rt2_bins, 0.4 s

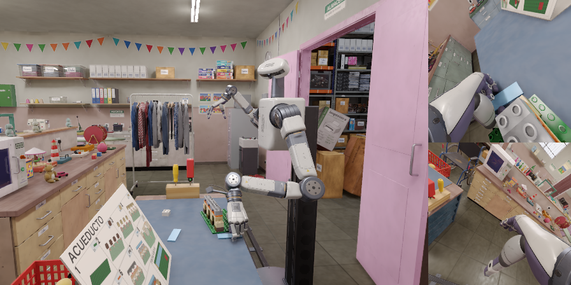R 338 -478 451, 0 0 -100, 100 0 0, 96, tips 15 -12 123, 21 106 124, 4 106 125, -13 107 122, -28 104 102. L 349 434 10, 1 -3 -100, 3 -100 3, 23, tips 16 -20 106, 17 -73 108, 6 -44 74, -10 -40 66, -21 -39 59. Base. Camera 491 1399 522, -7 -99 -13, -100 7 0

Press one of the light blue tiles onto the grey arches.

0 128 128 128 128 128 128 0 128 128 128 128 128 128 128 128 128 128 128 128 128 128 128 128 128 128 128 128 128 214 129 124 128 128 134 128 128 128 128 128 128 128 128 128 128 128 128 128
